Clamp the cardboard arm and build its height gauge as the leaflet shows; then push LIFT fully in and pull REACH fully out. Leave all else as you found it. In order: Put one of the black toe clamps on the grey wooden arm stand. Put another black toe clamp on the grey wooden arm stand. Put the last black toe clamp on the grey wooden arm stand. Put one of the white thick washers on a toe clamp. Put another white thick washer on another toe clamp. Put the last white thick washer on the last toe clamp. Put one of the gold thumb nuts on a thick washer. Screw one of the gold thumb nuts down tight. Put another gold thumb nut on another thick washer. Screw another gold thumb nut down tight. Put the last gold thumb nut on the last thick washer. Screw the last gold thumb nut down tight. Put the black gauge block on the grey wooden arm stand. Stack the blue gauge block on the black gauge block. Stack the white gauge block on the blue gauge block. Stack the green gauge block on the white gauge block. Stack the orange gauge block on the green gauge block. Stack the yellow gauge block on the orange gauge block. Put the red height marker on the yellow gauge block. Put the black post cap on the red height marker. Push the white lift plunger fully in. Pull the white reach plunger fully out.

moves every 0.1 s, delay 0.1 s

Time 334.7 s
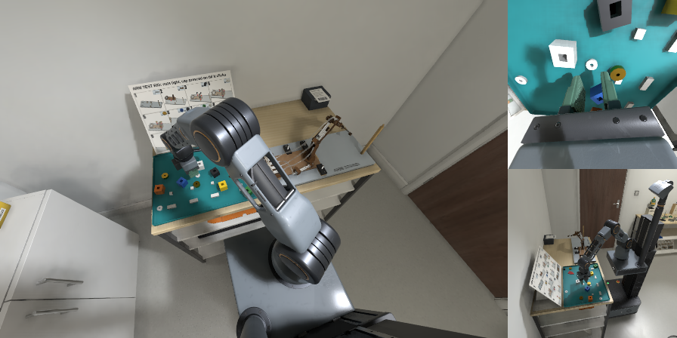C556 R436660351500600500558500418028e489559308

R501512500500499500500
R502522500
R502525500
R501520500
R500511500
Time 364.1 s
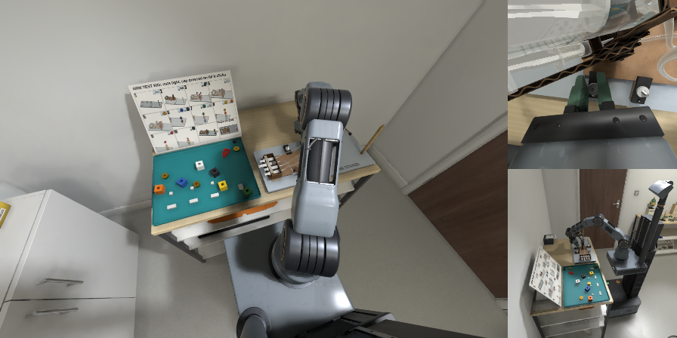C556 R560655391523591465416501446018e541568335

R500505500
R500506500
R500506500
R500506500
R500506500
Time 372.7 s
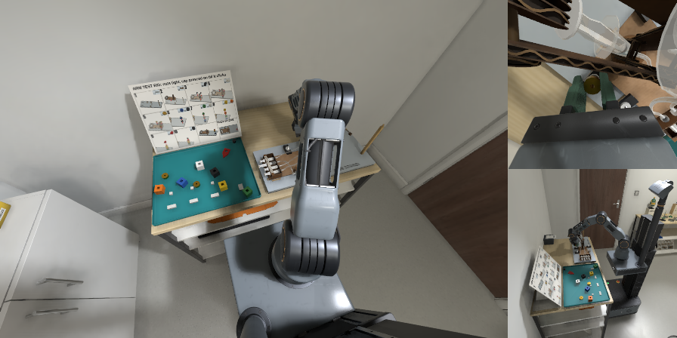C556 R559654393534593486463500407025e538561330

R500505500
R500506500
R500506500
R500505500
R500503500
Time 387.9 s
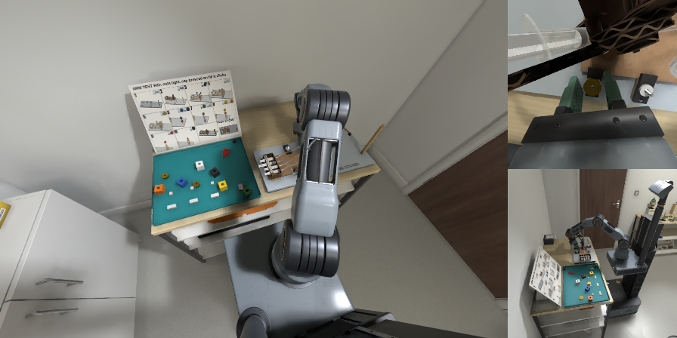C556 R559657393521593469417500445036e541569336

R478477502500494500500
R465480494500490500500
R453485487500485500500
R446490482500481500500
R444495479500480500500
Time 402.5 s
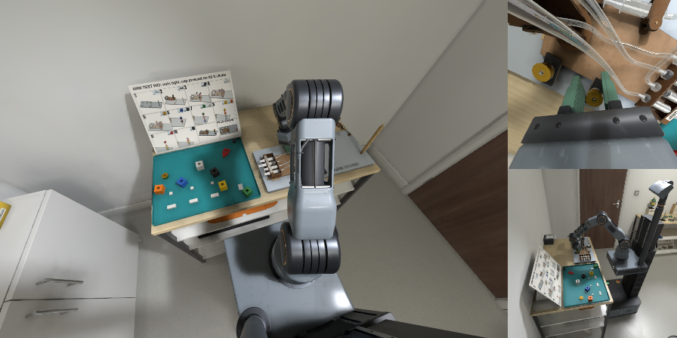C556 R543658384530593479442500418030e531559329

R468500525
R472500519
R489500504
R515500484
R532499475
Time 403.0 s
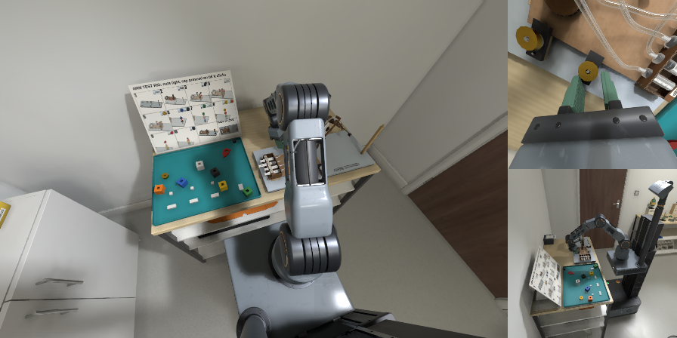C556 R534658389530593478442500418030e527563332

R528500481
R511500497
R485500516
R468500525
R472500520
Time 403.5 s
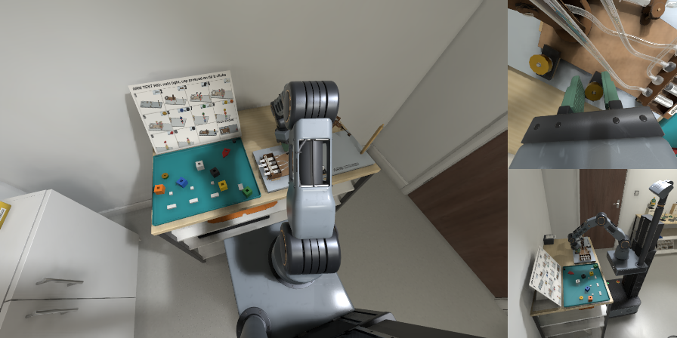C556 R538658387530593478442500418030e530561330

R489500504
R515500484
R532500475
R528500481
R510500497
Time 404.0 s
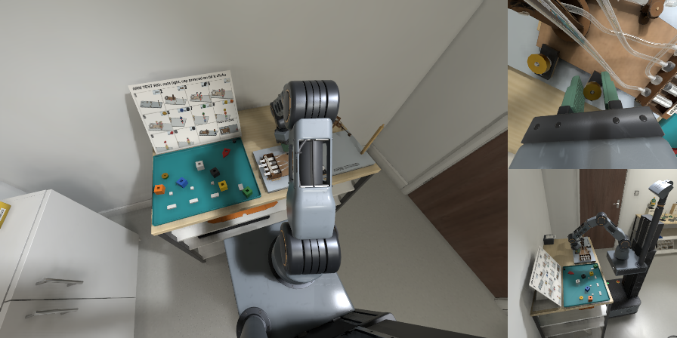C556 R542658384530593479442500418030e531559329

R485500516
R469500525
R477500518
R494500503
R503500495
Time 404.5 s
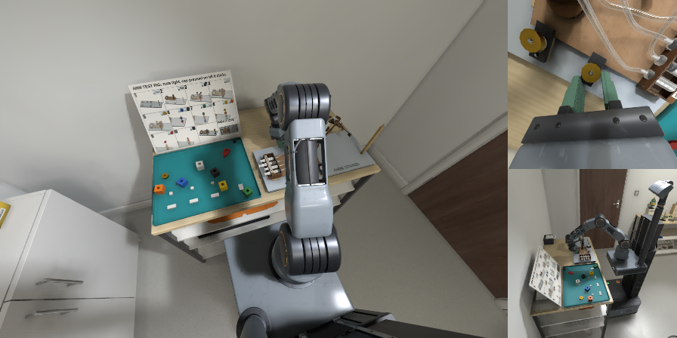C556 R535658389530593478442500418030e527563332

hold
hold
hold
R495500502
R494500501
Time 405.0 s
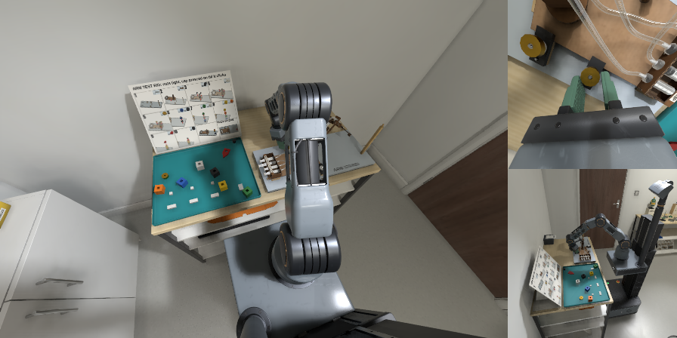C556 R535658389530593478442500418030e527563332

R511500489
R530500477
R529500480
R511499496
R485500516
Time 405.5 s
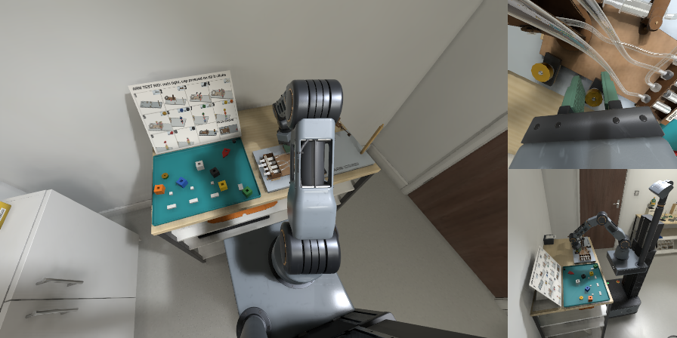C556 R543658384530593479442500418030e531559329

R468500525
R472500520
R489500503
R515500484
R532500475
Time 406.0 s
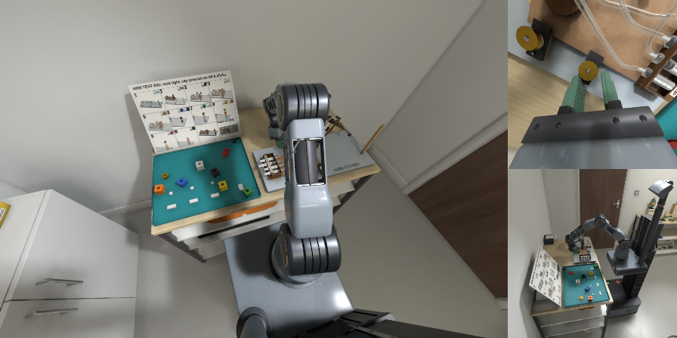C556 R536658388531593479442500418030e528562331

R529500480
R511500496
R485500516
R467500526
R472500520
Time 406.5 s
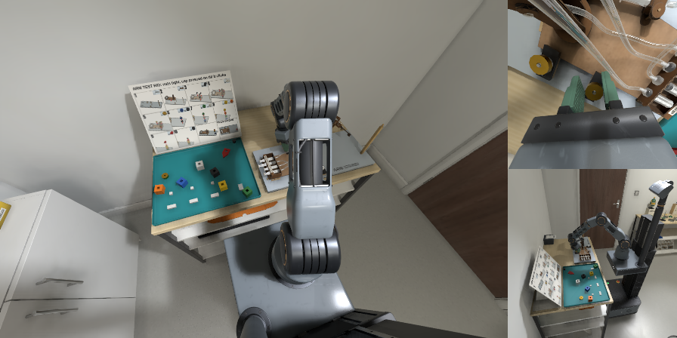C556 R538658387530593478442500418030e530561330

R490500503
R515500484
R532499475
R528500481
R511500496
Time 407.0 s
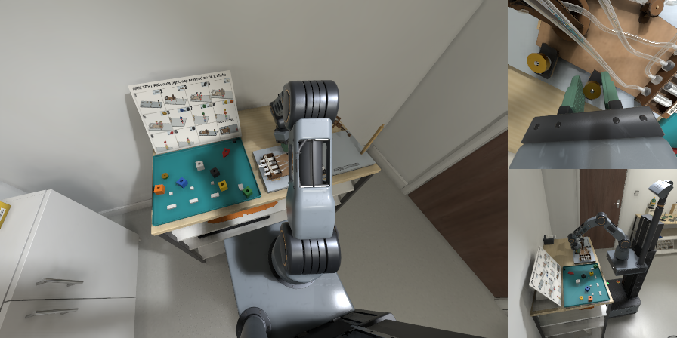C556 R542658384530593479442500418030e529560329

R485501516
R467500526
R472500520
R489500503
R515500484
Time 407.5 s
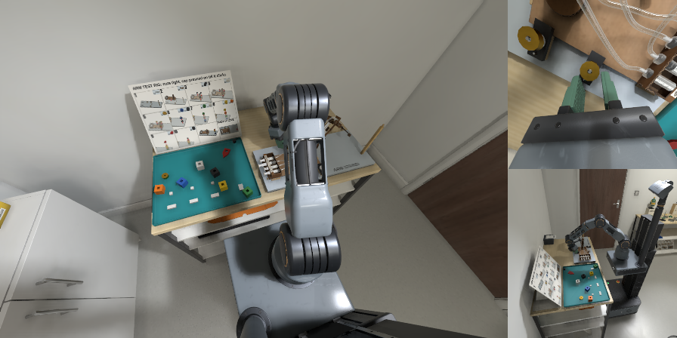C556 R534659390531593478442500418030e527564332

R532499475
R527500480
R511500496
R486501515
R468500525
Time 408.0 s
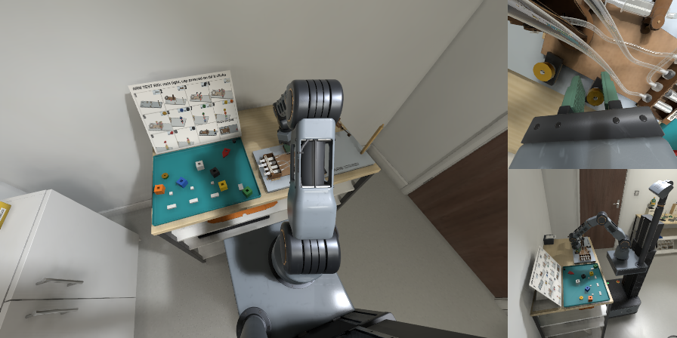C556 R541658386530593478442500418030e530561330

R471500520
R488500503
R515500484500500500500
R533499475
R527500480
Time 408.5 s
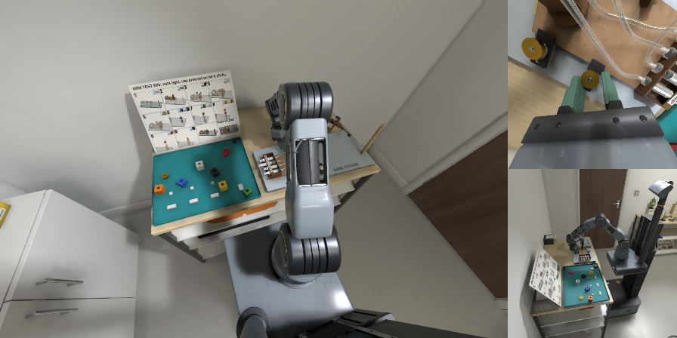C556 R540658385531593479443500418030e530560329

R510500496
R485501515
R469501525
R476500517
R494500502
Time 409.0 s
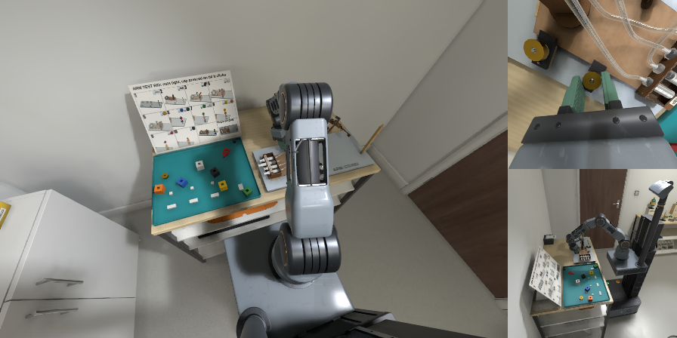C556 R535658390531593478442500418030e527564332

R504499495
hold
hold
hold
R502500498500492500500
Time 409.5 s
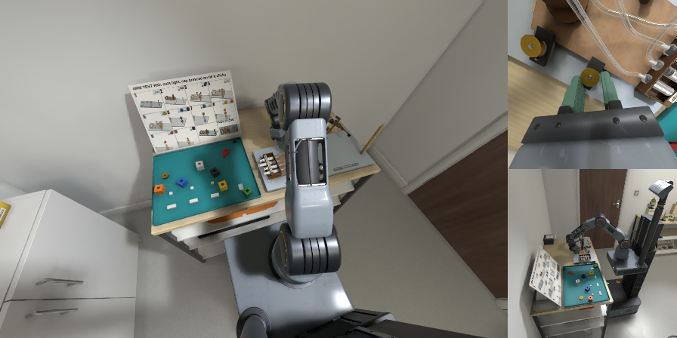C556 R535658389531593478442500418030e527563332

R503501497500485500500
R505500496500481500500
R506500497500481500500
R506500498500481500500
R505499498500482500500
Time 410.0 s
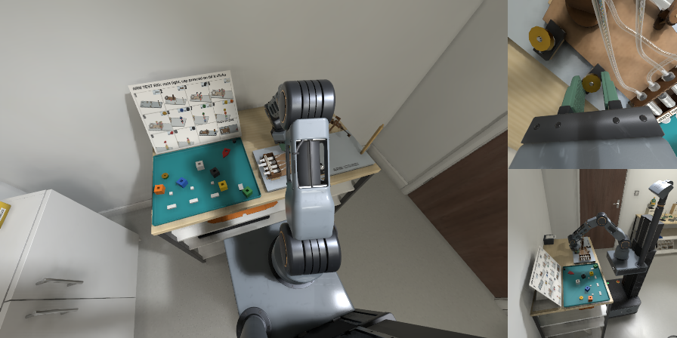C556 R538659387535593488467500405030e527560329

R503499499500489500500
R501500500
hold
R500500500500500500491
hold
R500500500
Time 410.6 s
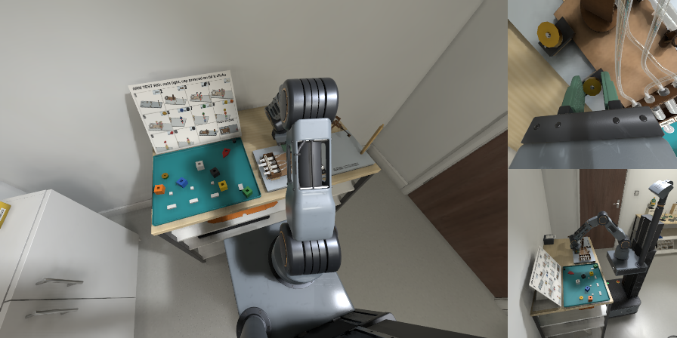C556 R539658387537593493480500402030e528558327

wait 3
R500500499500500500491
hold
hold
R500500499500507500500
R500500499500514500500
R500500499500517500500
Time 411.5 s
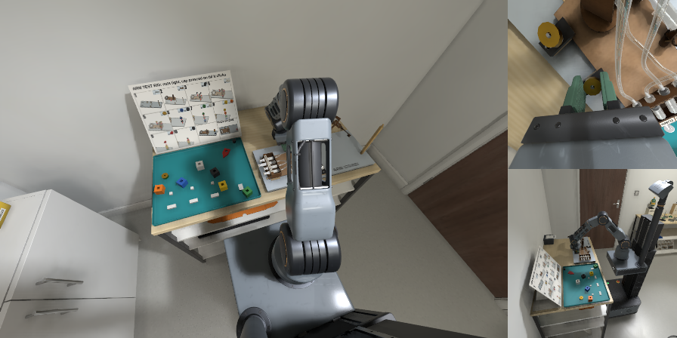C556 R539658387536593492477500403027e528558327

R500500499500517500500
R500501499500517500500
R500501499500517500500
R500501499500518500500
R500500500500497500500
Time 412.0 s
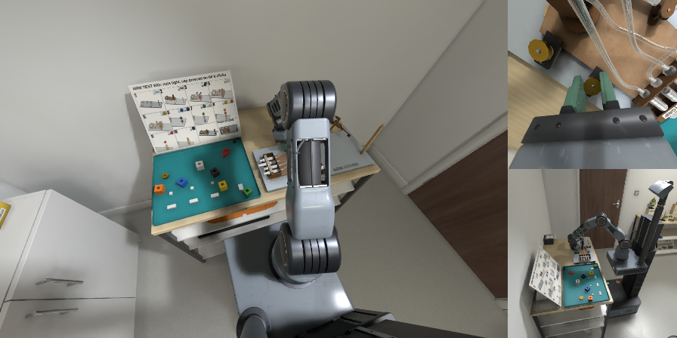C556 R538658387533593481450500413025e528561330

hold
hold
hold
hold
R500500500500506500500
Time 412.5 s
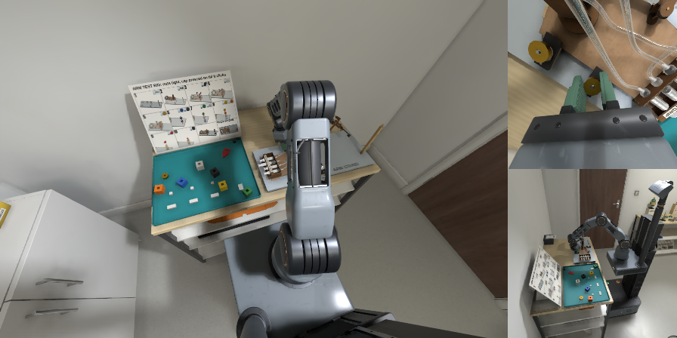C556 R538658387533593482452500413025e528560329

R500500500500513500500
R500500500500517500500
R500500500500517500515
R500500500500512500511
hold
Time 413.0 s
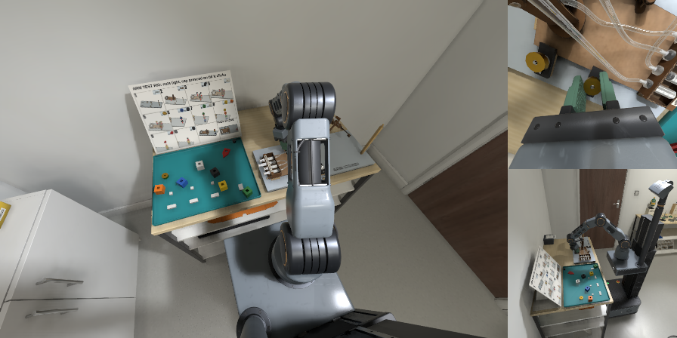C556 R538658387528593475434500425030e529562331

hold
hold
hold
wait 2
R496491502
R489482503500498500500
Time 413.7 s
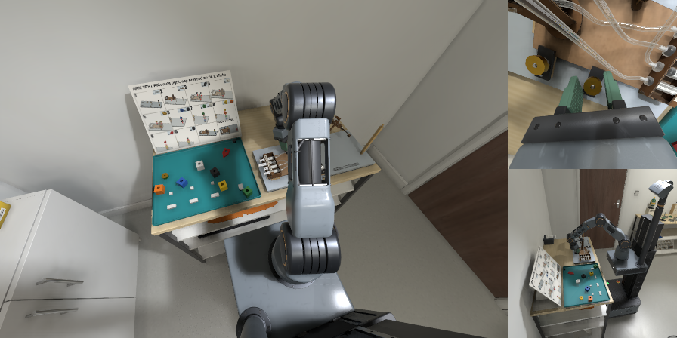C556 R538658387528593474432500426036e529562331

R474479501500492500500
R459482496500485500500
R447486491500479500500
R442490488500476500500
R439494487500475500500
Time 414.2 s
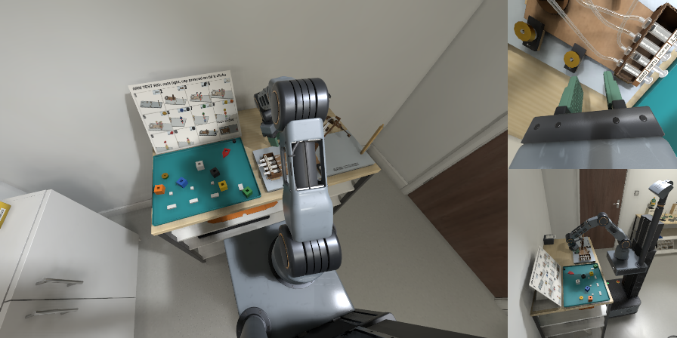C556 R522649385532593481448500414036e522557326

R437496486500475500500
R437498485500476500500
R437499485500477501500
R437501485499477501500
R436502484499476501500
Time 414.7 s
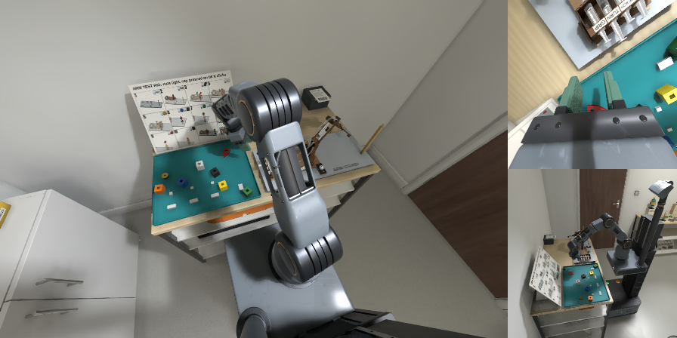C556 R486647376538593499495501400036e503556316

R438503484500476500500
R437504484500476500500
R436506483500475501500
R436508483500474501500
R439508483500473500500
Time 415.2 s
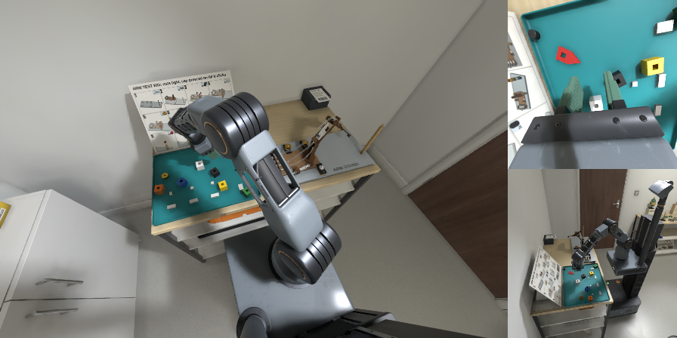C556 R456649367535593513535500406036e491560311

R439509483500472500500
R439510483500470501500
R439511483500468501500
R443512483500471500500
R448511483500476500500
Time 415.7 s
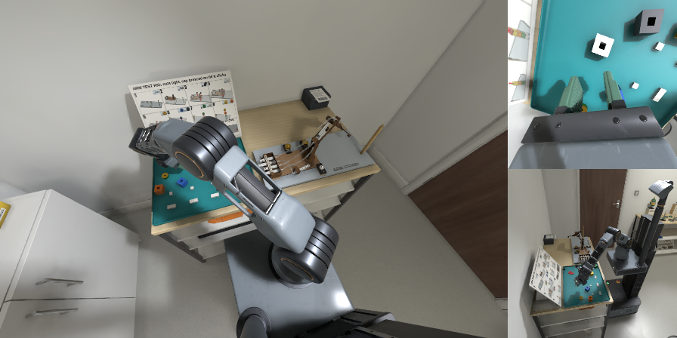C556 R424654357524593529578500437036e477569305

R460509486500485501500
R473506490500493501500
R487503495
hold
hold
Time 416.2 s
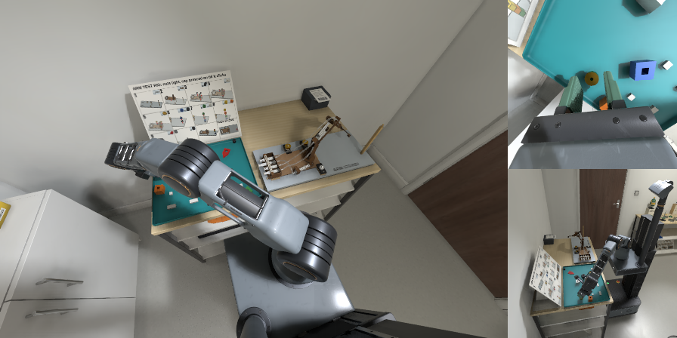C556 R405658350516593534591500458036e469579301

hold
hold
R499511502
R499521503499500500500
R499525502
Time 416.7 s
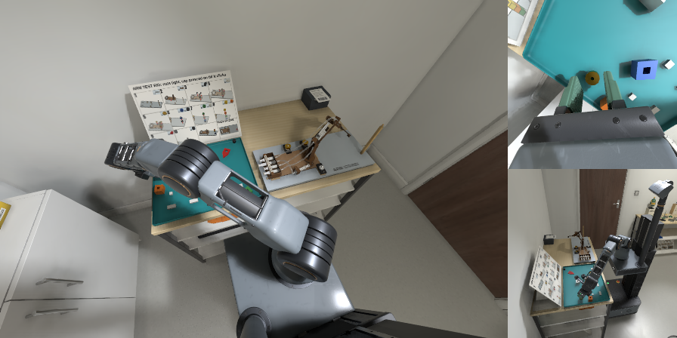C556 R405659350515593534591500458036e468580302

R500519501
R500511500
hold
hold
R501501500500500500464
